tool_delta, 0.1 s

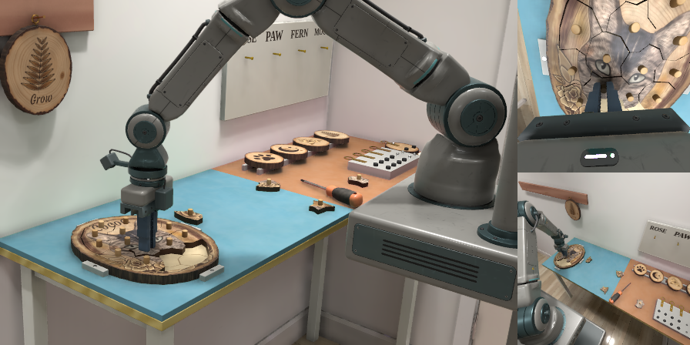R -177 517 1160, 0 100 1, 37 -1 93, 9. Base. Camera 1331, 2 30 95, 100 -6 0

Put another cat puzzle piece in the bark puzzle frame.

R500500504500500500491 B500500500
